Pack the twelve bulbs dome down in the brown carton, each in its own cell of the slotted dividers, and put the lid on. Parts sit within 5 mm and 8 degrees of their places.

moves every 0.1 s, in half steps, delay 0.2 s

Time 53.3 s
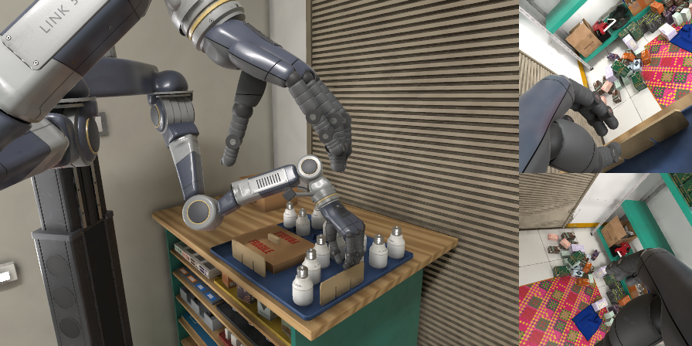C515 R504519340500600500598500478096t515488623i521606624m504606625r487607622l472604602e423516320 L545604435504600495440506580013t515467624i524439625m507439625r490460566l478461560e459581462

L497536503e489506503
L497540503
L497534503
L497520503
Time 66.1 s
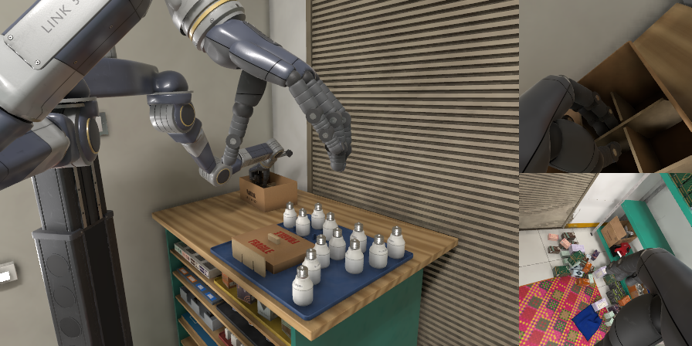C515 R504519340500600500598500478096t515488623i521606624m504606625r487607622l472604602e423516320 L498613626494600508550510414012t515467624i523439626m507439626r490460566l478461560e455571547

Le477478528
Le477476528
Le480474528
L497484500e484474523
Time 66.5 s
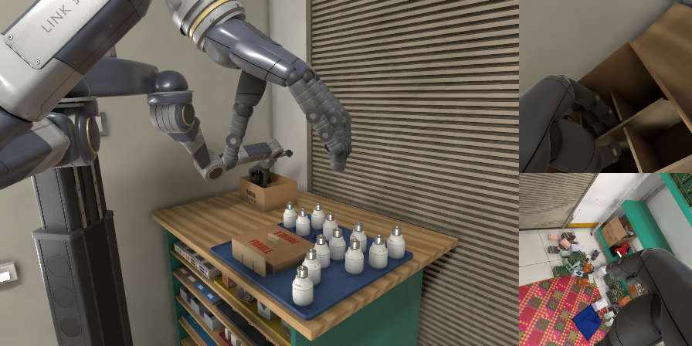C515 R504519340500600500598500478096t515488623i521606624m504606625r487607622l472604602e423516320 L498613626494600508550510414012t515467624i523439626m507439626r490460566l478461560e450567553

L497460500e490480518
L499434499e494480516
L497410497e497476519
L502406480499504499500e492480515
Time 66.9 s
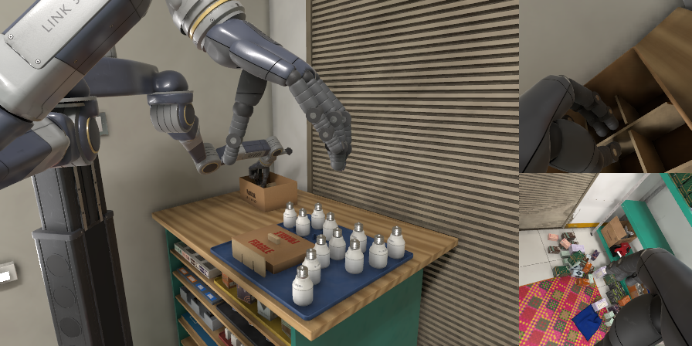C515 R504519340500600500598500478096t515488623i521606624m504606625r487607622l472604602e423516320 L498608626494600508550510414012t515467624i523439626m507439626r490460566l478461560e447562557

L510422450499512501500e488494505
L517450424499520501500e484512494
L522480407499524501500e482526484
L522498398497526503500
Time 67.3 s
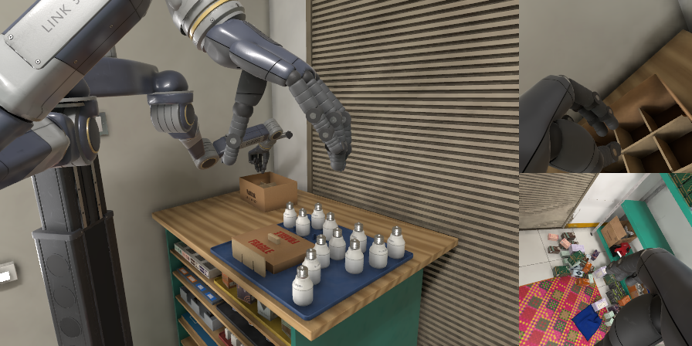C515 R504518340500600500598500478096t515488623i521606624m504606625r487607622l472604602e423516320 L499590619495600508544510411012t515467624i523439626m507439626r490460566l478461560e444560558

L524502395497528503500
L524502395497528503500
L523502397497526503500e500522482
L523500397497526503500e505516486
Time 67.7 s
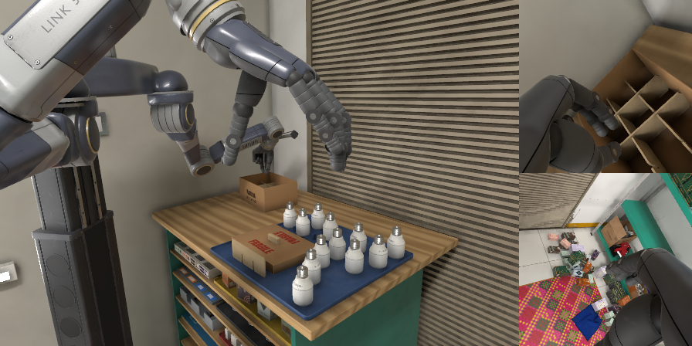C515 R504519340500600500598500478096t515488623i521606624m504606625r487607622l472604602e423516320 L505588597495600508526509404012t515467624i523439626m507439626r490460566l478461560e441568553

L524500395497528503500e511516485
L523502402499526501500e515514484
L521500417499522501500e514498499
L520498427499520501500e512444546
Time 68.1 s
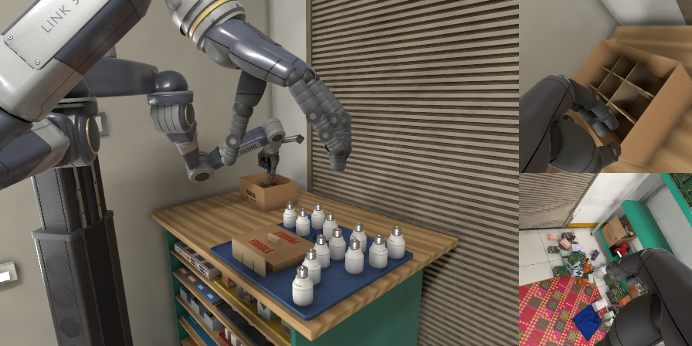C515 R504519340500600500598500478096t515488623i521606624m504606625r487607622l472604602e423516320 L510588575494599509505509401012t515467624i523439626m507439626r490460566l478461560e443571550

L517500421499520501500e521408573
L514500410497522503500e537408560
L512500400497526503500e554420538
L507500393497528503500e565428521
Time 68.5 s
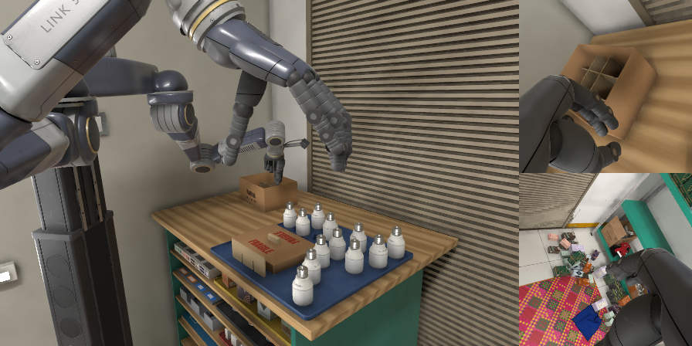C515 R504519340500600500598500478096t515488623i521606624m504606625r487607622l472604602e423516320 L515589557494599510489509401012t515467624i523439626m507439626r490460566l478461560e448556561

L500500392497528503500e573434509
L490498394497528503500e578438497
L480498396499528501500e583442483
L473498398499528501500e586444473
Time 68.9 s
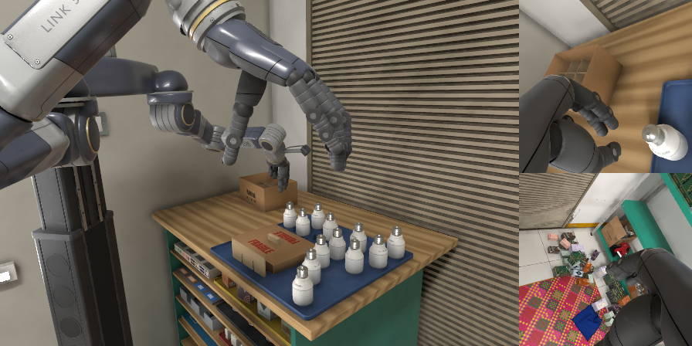C515 R504519340500600500598500478096t515488623i521606624m504606625r487607622l472604602e423516320 L516589534494599510468508405012t515467624i523439626m507439626r490460566l478461560e463541563

L466500400499526504500e591446461
L459500402499526504500e594452447
L452498403500526503500e597452431
L448500405500526503500e596458414
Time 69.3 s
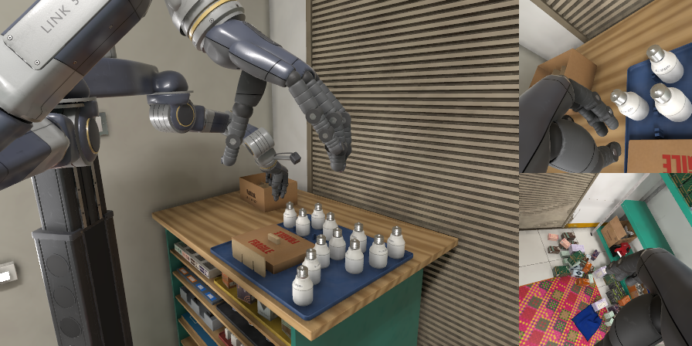C515 R504518340500600500598500478096t515488623i521606624m504606625r487607622l472604602e423516320 L509589512495599512450508414012t515467624i523439626m507439626r490460566l478461560e483530555

L447500406500526503500e592462395
L446500408500526503500e583470381
L446500408500524503500e570480369
L446502408499524504500e551490360
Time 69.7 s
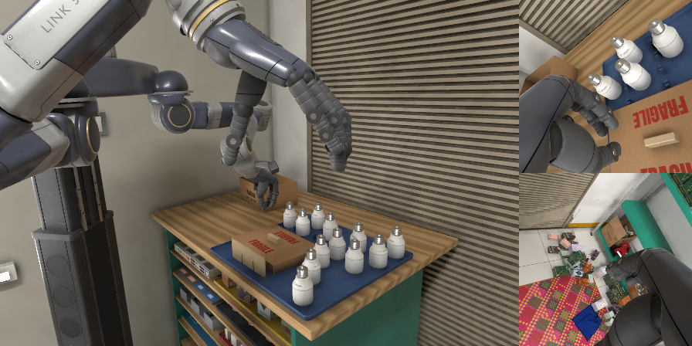C515 R504519340500600500598500478096t515488623i521606624m504606625r487607622l472604602e423516320 L498589491496599514433508426012t515467624i523439626m507439626r490460566l478461560e503522532

L453526420500522503500e537490369
L466560445499516501500e519486383
L480572471499508501500e507496417
L492562490e502516464
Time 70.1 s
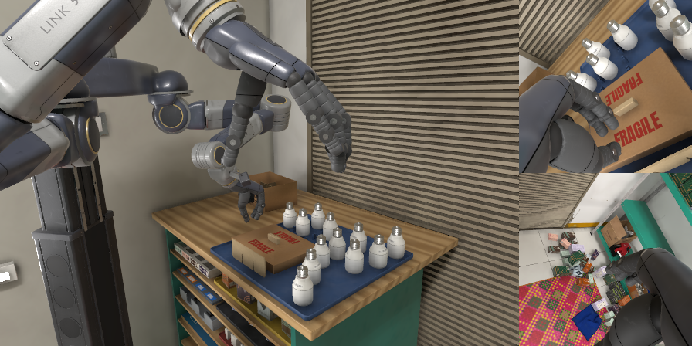C515 R504519340500600500598500478096t515488623i521606624m504606625r487607622l472604602e423516320 L488593473497599516421507439012t515467624i523439626m507439626r490460566l478461560e511520502

L499540501e500518492
L499516504
L499502501
hold
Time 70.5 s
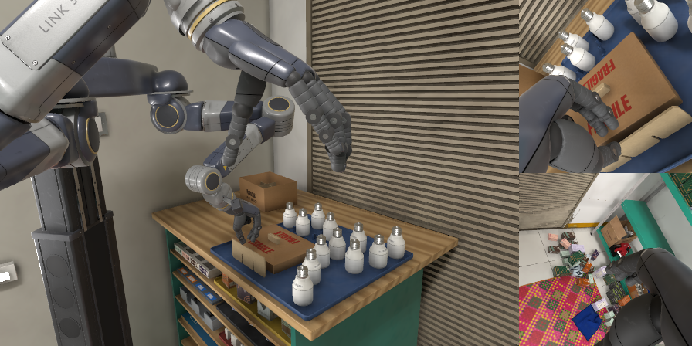C515 R504519340500600500598500478096t515488623i521606624m504606625r487607622l472604602e423516320 L486605471497599515420507440012t515467624i523439626m507439626r490460566l478461560e511523497

hold
hold
hold
hold
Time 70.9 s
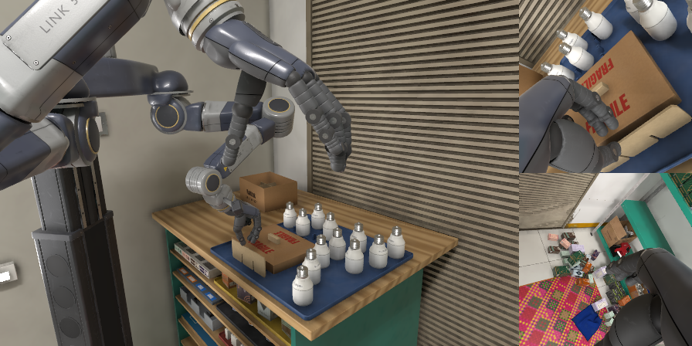C515 R504519340500600500598500478096t515488623i521606624m504606625r487607622l472604602e423516320 L486605470497599515420506440012t515467624i523439626m507439626r490460566l478461560e511523497

L496498504
hold
hold
L499504501
L499518504
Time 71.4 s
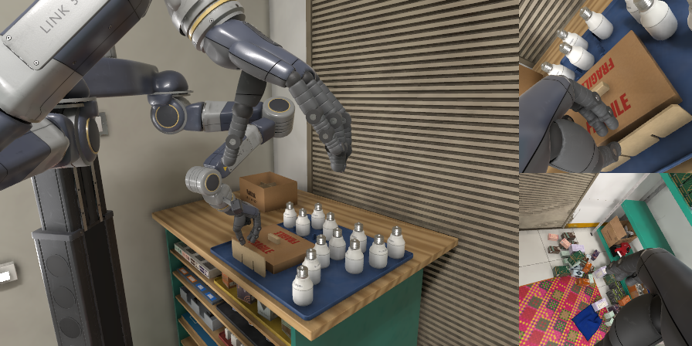C515 R504519340500600500598500478096t515488623i521606624m504606625r487607622l472604602e423516320 L486604471497599515420506440012t515467624i523439626m507439626r490460566l478461560e511523497

L499534504
L497540503
L497534503
L499520501
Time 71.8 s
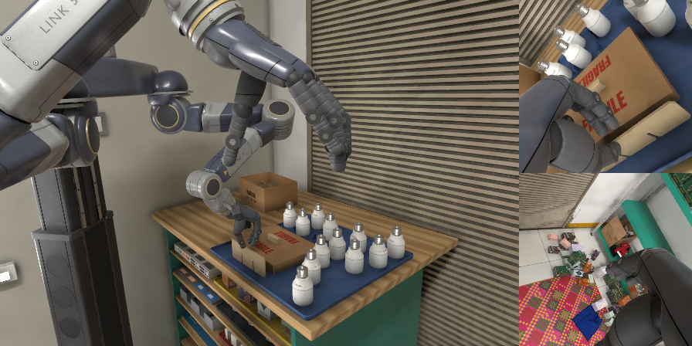C515 R504519340500600500598500478096t515488623i521606624m504606625r487607622l472604602e423516320 L486610471496599515420506440012t515467624i523439626m507439626r490460566l478461560e511527496

L499506501
hold
Lt500496500i500505500m500505500
Li500506500
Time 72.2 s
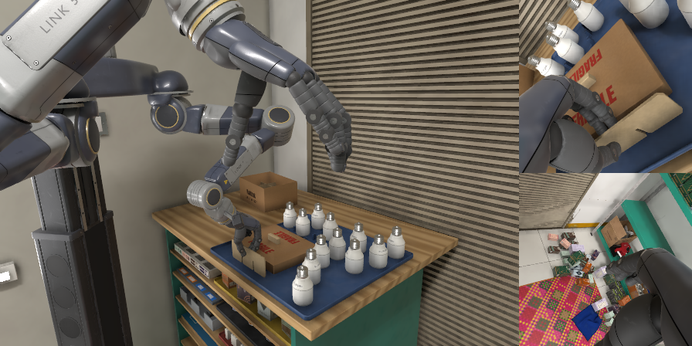C515 R504519340500600500598500478096t515488623i521606624m504606625r487607622l472604602e423516320 L486613471497599515420506440012t515467624i523439626m507439626r490460566l478461560e511529496

Lt500495500i500506500m500506500
Lt500496500i500506499m500506499
Lt500496500
Lt501498499i500502499m499501499
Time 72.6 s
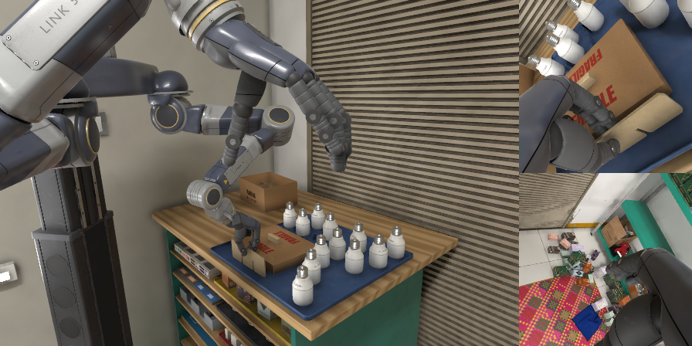C515 R504519340500600500598500478096t515488623i521606624m504606625r487607622l472604602e423516320 L486613471497599515420506440001t515462624i524446626m507446626r490460566l478461560e511529496

Lt501491496i499504498m499503498r500500498l501499498
Lt502485494i498507498m499506497r500500497
Lt502483494i498508497m499508496r500500497l501500497
Lt502485494r500500497l501500497
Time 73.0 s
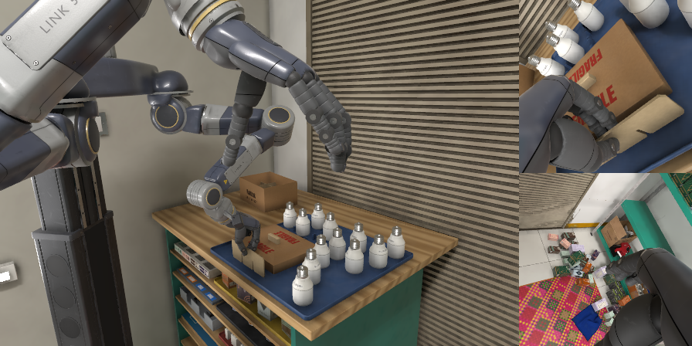C515 R504519340500600500598500478096t515488623i521606624m504606625r487607622l472604602e423516320 L486613471497599515420506440000t515461624i524447625m506447625r490460564l479460558e511529496

L499496501t502485494r500500497
L497474503r500500497l500500498e503480503
L497448503r500500497l500500498e505464510
L499422501e504452517
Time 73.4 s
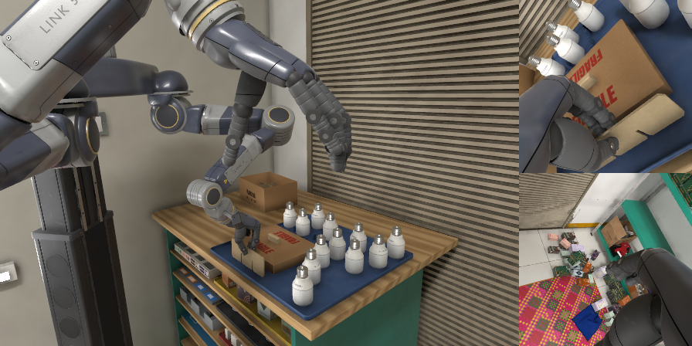C515 R504519340500600500598500478096t515488623i521606624m504606625r487607622l472604602e423516320 L486611471497599515420506440000t515460624i524448625m505447625r490460561l479460555e511527496

L500402503r500499497l500499498
L499396504e500414518
L499400513500496500500
L505426542500488500500r500499499l500499499
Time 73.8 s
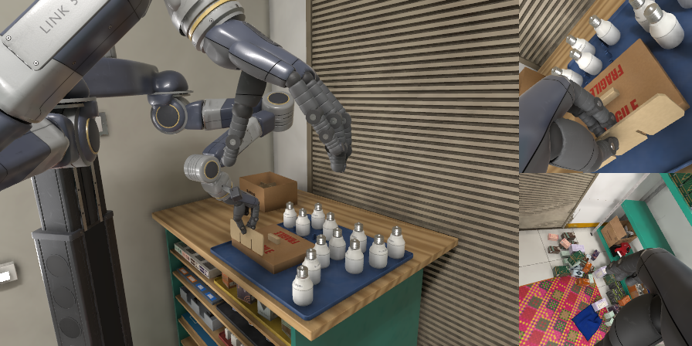C515 R504519340500600500598500478096t515488623i521606624m504606625r487607622l472604602e423516320 L486591471497599515420506440000t515460624i524448625m505447625r490459557l479460553e511513500

L513456579500480500500
L517480601500474500500e464460624
L518496608500472500500r499499499l500499499e449462626
L518502608500472500500e432484632
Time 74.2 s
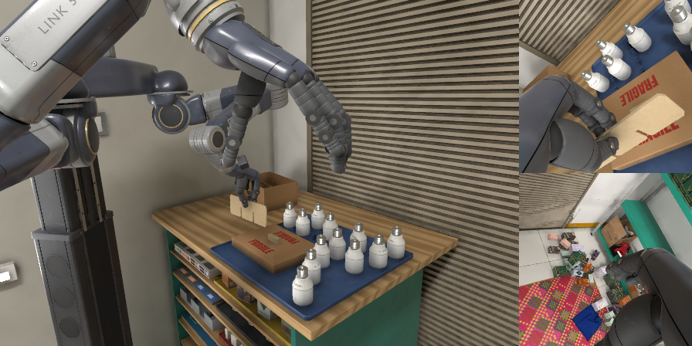C515 R504519340500600500598500478096t515488623i521606624m504606625r487607622l472604602e423516320 L489580485495599514429506430000t515460623i524448625m505447625r490459557l478459552e506502520

L518502605501474501500e417516638
L517502604500474500500e399524630
L518502605501472499500e392508608
L518502605501472499500e392486581
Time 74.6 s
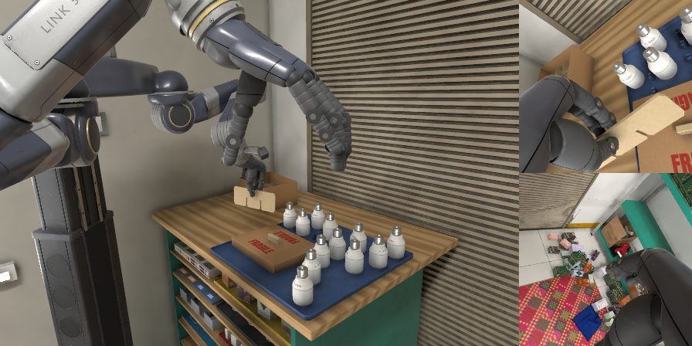C515 R504519340500600500598500478096t515488623i521606624m504606625r487607622l472604602e423516320 L493580508491599512445505417000t515460623i524448625m505447625r490458556l478458551e488503550

L518502605501472499500e394486564
L518502605501472499500
L518502605501472499500
L518502605501472499500
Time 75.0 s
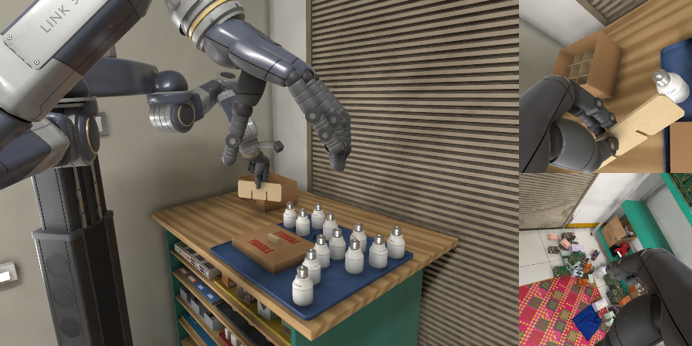C515 R504519340500600500598500478096t515488623i521606624m504606625r487607622l472604602e423516320 L497581531489599510464506407000t515460623i524448625m505447625r490458556l478458551e464500565

L518502605500472500500e441486514
L518502605501472499500t501485494i498508496r500499500e458490508
L518500605501472499500e466498507
L517502604501474499500e480504504
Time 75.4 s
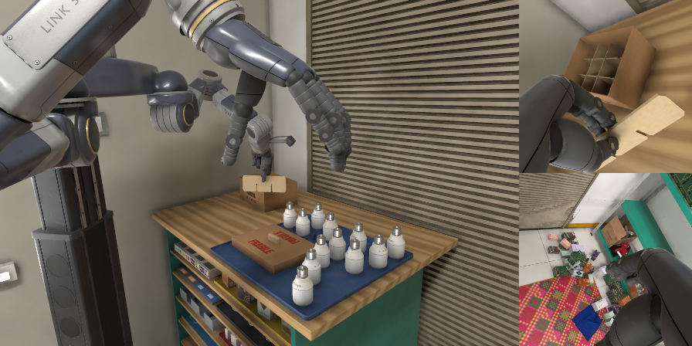C515 R504519340500600500598500478096t515488623i521606624m504606625r487607622l472604602e423516320 L502582554487599508485506401000t515460623i524448625m505447625r490458556l478458551e451498568

L517502604501474499500e489506503
L517502604500472500500e499514504
L518502602500472500500e507518504
L519502601501474499500
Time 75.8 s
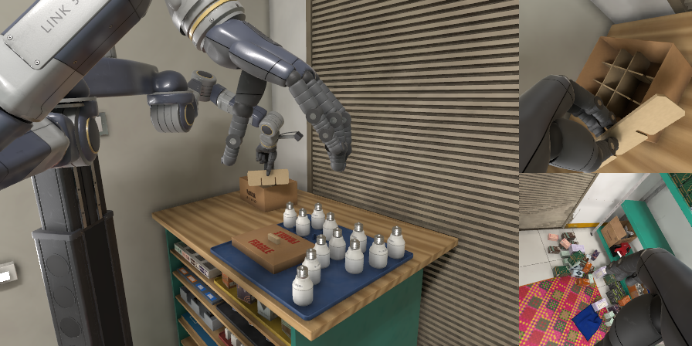C515 R504519340500600500598500478096t515488623i521606624m504606625r487607622l472604602e423516320 L506583578485599505506506400000t514460623i524448625m505447625r490457556l478458551e447500569

L518500597501474499500
L513500581501478499500
L509500559501484499500
L503500530503492500500
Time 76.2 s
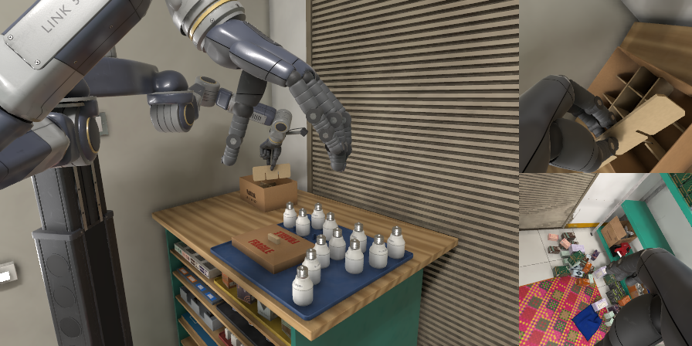C515 R504519340500600500598500478096t515488623i521606624m504606625r487607622l472604602e423516320 L510583598485599502525505403000t514460623i524448625m505447625r490457556l478458551e451505570

hold
L499498499
hold
L500500497
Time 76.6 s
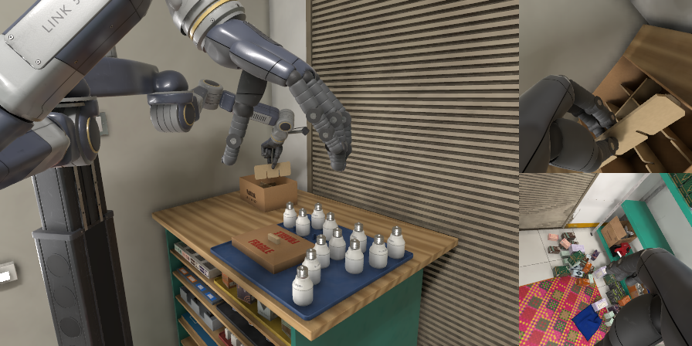C515 R504519340500600500598500478096t515488623i521606624m504606625r487607622l472604602e423516320 L511583602485599502528506404000t514460623i524448625m505447625r490457556l478458551e452506570

L503512497506498503500
L504524496512496505500
L503532497510496504500
L501538499504494501500
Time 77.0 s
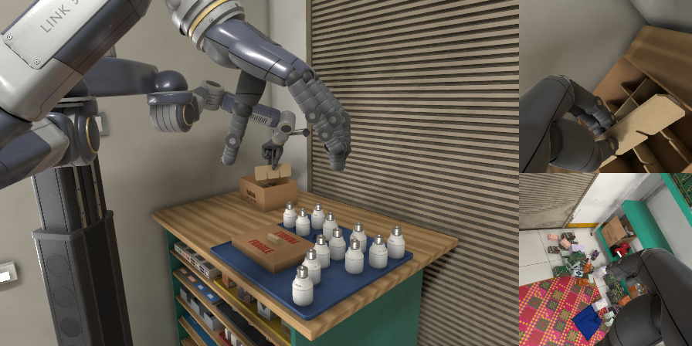C515 R504519340500600500598500478096t515488623i521606624m504606625r487607622l472604602e423516320 L511586602483598506529511405000t514460623i524448625m505447625r490457556l478458551e455508569

L497534500501484499500
L497528500500474500500
L497526500500472500500
L499526499500476500500
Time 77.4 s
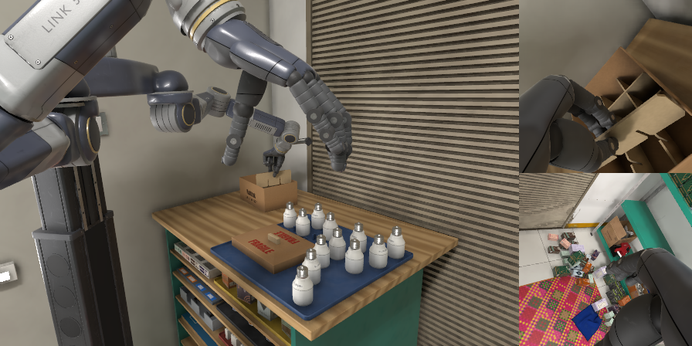C515 R504519340500600500598500478096t515488623i521606624m504606625r487607622l472604602e423516320 L512594602481598506540513409000t514460623i524448625m505447625r490457556l478458551e460515568

L499534499500486500500
L497542500e518522492
L497540500e514520494
L499534501
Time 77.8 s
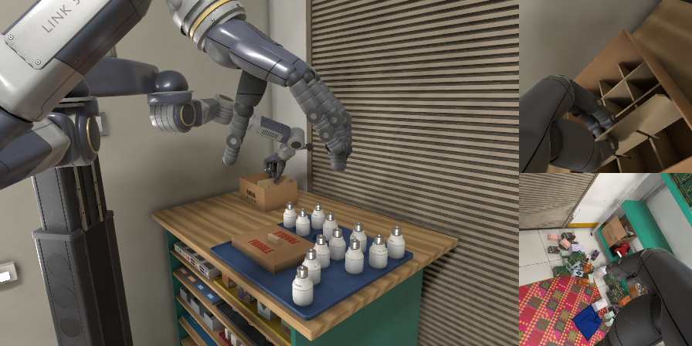C515 R504519340500600500598500478096t515488623i521606624m504606625r487607622l472604602e423516320 L512602602481598503550513415000t514460623i524448625m505447625r490457556l478458551e465521566

L499530499
L499526499
L499530499
L497530500
